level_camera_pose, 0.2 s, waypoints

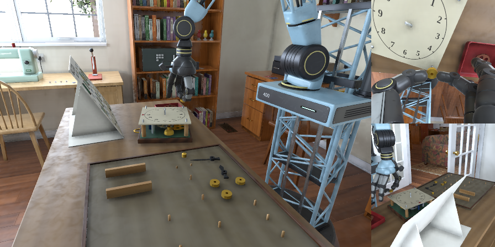R -6 280 961, -1 100 0, -38 0 92, 17, tips 0 -24 158, 30 94 176, 0 17 160, -30 95 176. Base. Camera 396, 1 38 93, 100 -2 0
R499570490499600500462500592017t500500500i500500500m500500500r500500500 B500500500

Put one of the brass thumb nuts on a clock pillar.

R499571490500600500463500593003t500506497m500490495
